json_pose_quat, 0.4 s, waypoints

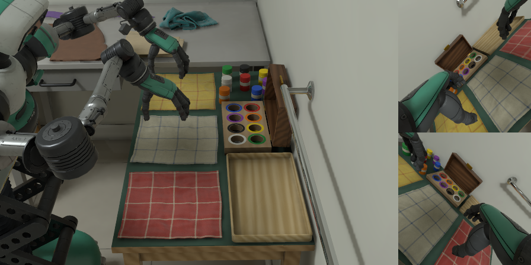R 508 16 174, 0 -1 -100, 98 19 0, 79, tips 15 0 124, 21 94 125, 4 95 125, -12 94 122, -28 96 106. L 503 244 177, 0 -1 -100, -97 24 0, 79, tips 15 0 124, 21 -94 125, 4 -95 125, -12 -94 122, -28 -96 106. Base. Camera 614 -1098 898, -1 82 -58, 100 0 -2
{"right": {"position": [0.508, 0.016, 0.174], "rotation": [0.002, 0.636, 0.772, -0.004], "gripper": 0.079, "thumb": [0.015, 0.000, 0.124], "index": [0.021, 0.094, 0.125], "middle": [0.004, 0.095, 0.125], "ring": [-0.012, 0.094, 0.122], "little": [-0.028, 0.096, 0.106]}, "left": {"position": [0.503, 0.244, 0.177], "rotation": [0.004, 0.616, -0.788, 0.001], "gripper": 0.079, "thumb": [0.015, 0.000, 0.124], "index": [0.021, -0.094, 0.125], "middle": [0.004, -0.095, 0.125], "ring": [-0.012, -0.094, 0.122], "little": [-0.028, -0.096, 0.106]}, "base": [0.000, 0.000, 0.000]}

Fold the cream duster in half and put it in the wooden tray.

{"right": {"position": [0.521, 0.038, 0.124], "rotation": [0.001, 0.620, 0.785, -0.001], "gripper": 0.066, "thumb": [0.015, 0.007, 0.125], "index": [0.021, 0.085, 0.125], "middle": [0.004, 0.087, 0.125], "ring": [-0.012, 0.085, 0.122], "little": [-0.027, 0.087, 0.109]}, "left": {"position": [0.523, 0.236, 0.124], "rotation": [0.002, 0.613, -0.790, 0.004], "gripper": 0.066, "thumb": [0.015, -0.007, 0.125], "index": [0.021, -0.085, 0.125], "middle": [0.004, -0.087, 0.125], "ring": [-0.012, -0.086, 0.122], "little": [-0.027, -0.088, 0.109]}}
